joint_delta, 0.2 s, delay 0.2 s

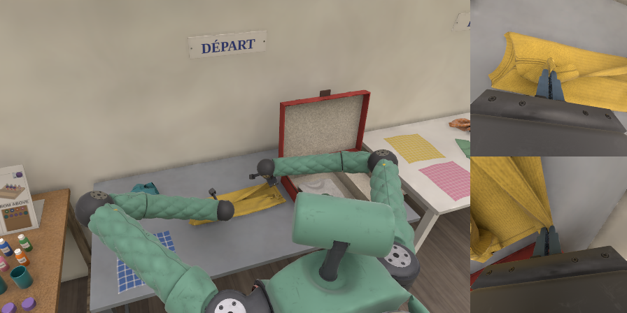R joints 88 41 -104 102 -127 87 -23, 852 -245 40, 39 -40 -83, 92 8 39, 4. L joints 100 37 -122 124 -150 71 -73, 743 100 59, 73 0 -68, 0 -100 0, 3. Torso joints 621. Base. Camera -269 357 1192, 74 -26 -62, -32 -95 1

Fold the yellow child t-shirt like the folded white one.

R496503497506484492509502 L482496489503443514530497
